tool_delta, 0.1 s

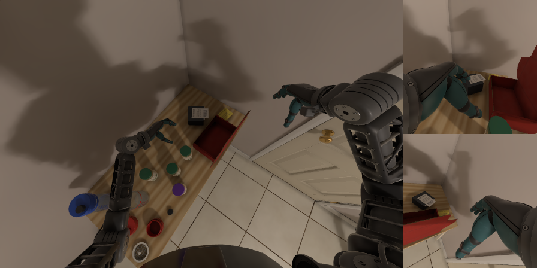R 283 406 258, 0 100 0, -7 0 100, 96, tips 15 -12 123, 21 106 124, 4 106 125, -13 107 122. L -154 652 271, 62 78 4, -11 14 -98, 83, tips 15 1 125, 21 -96 126, 4 -97 125, -12 -97 122. Base. Camera 1701, 0 93 38, 100 0 0

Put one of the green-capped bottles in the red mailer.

R500500500500500500500 L472535549489517504496t500495500i500504500m500502500r500500500 B500500500
